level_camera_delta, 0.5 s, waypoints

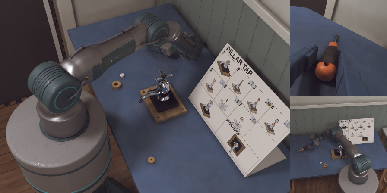R 46 1159 1344, -65 32 69, 71 -6 70, 44. Base. Camera 2000, -1 77 64, 100 1 0

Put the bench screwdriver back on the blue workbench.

R501485501500500500501 B500500500
